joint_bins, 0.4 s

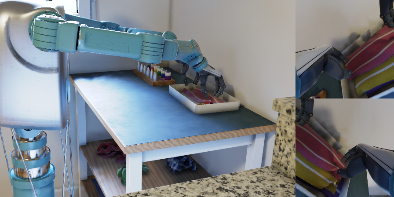R joints 92 10 -94 54 53 -53 56, 717 -77 62, 7 0 -100, 100 4 7, 29, tips 15 25 125, 21 69 126, 4 69 125. L joints 85 15 -80 61 39 -63 59, 709 112 62, 7 1 -100, -99 -9 -7, 29, tips 15 -25 124, 21 -69 126, 4 -69 125. Torso joints 246. Base. Camera 18 -1385 508, 30 90 -31, 95 -30 2

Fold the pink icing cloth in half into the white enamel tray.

143 158 124 193 114 105 163 95 128 127 128 128 129 128 128 130 128 133 157 131 188 124 105 139 99 128 131 128 128 125 128 128 126 128 128 128 128 128
